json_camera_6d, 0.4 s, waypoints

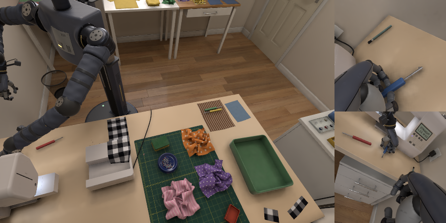R -896 -90 965, -7 59 81, 9 81 -58, 15, tips 17 26 106, 18 68 108, 7 44 75, -10 40 66, -21 39 59. L -807 259 889, -8 59 81, 98 -9 16, 2, tips 18 -34 106, 19 -58 107, 7 -44 69, -10 -40 61, -21 -39 55. Base. Camera 1677, 8 -58 -81
{"right": {"position": [-0.896, -0.090, 0.965], "rotation": [0.993, -0.033, 0.116, 0.095, 0.810, -0.578], "gripper": 0.015, "thumb": [0.017, 0.026, 0.106], "index": [0.018, 0.068, 0.108], "middle": [0.007, 0.044, 0.075], "ring": [-0.010, 0.040, 0.066], "little": [-0.021, 0.039, 0.059]}, "left": {"position": [-0.807, 0.259, 0.889], "rotation": [-0.169, -0.806, 0.568, 0.982, -0.091, 0.163], "gripper": 0.002, "thumb": [0.018, -0.034, 0.106], "index": [0.019, -0.058, 0.107], "middle": [0.007, -0.044, 0.069], "ring": [-0.010, -0.040, 0.061], "little": [-0.021, -0.039, 0.055]}, "base": [0.000, 0.000, 0.000]}

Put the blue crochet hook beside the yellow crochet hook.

{"right": {"position": [-0.896, -0.089, 0.965], "rotation": [0.993, -0.033, 0.116, 0.095, 0.810, -0.578], "gripper": 0.016, "thumb": [0.017, 0.026, 0.106], "index": [0.018, 0.068, 0.108], "middle": [0.007, 0.044, 0.075], "ring": [-0.010, 0.040, 0.066], "little": [-0.021, 0.040, 0.059]}, "left": {"position": [-0.806, 0.258, 0.888], "rotation": [-0.167, -0.805, 0.569, 0.983, -0.092, 0.158], "gripper": 0.000, "thumb": [0.018, -0.037, 0.104], "index": [0.019, -0.053, 0.105], "middle": [0.007, -0.044, 0.065], "ring": [-0.010, -0.041, 0.058], "little": [-0.021, -0.040, 0.052]}, "base": [0.000, 0.000, 0.000]}
